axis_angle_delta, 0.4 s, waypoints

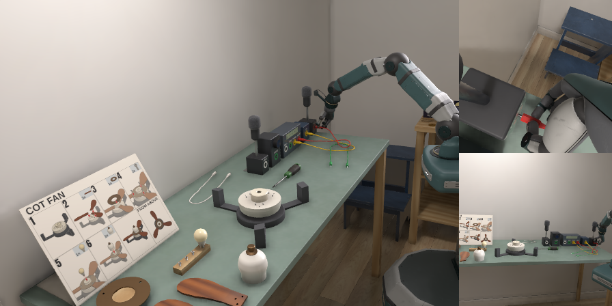R 593 -396 33, 54 33 -77, -33 -76 -56, 0, tips 18 35 107, 19 55 108, 6 45 63. Base. Camera 464 1680 746, 27 -89 -37, -96 -25 -10

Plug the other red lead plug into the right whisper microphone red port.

position: 0.6 -0.4 0.1; rotation: -0.41 0.25 -0.88 0.1; gripper: 0.1; thumb: 0.4 2.6 -1.7; index: 0.6 -2.4 -1.9; middle: 0.0 0.0 0.0
base: 0.0 0.0 0.0
